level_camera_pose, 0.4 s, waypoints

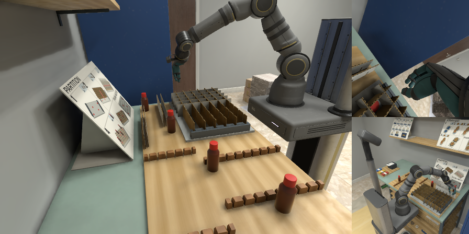R -3 262 966, 6 100 2, -32 -1 95, 11, tips 13 27 105, 18 51 105, 3 52 105. Base. Camera 402, -2 44 90, 100 5 0
R499565492506600502468499595011t500500500i500500500m500500500 B500500500

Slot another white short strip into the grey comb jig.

R492568481508600499428506570011i499500500m500499500
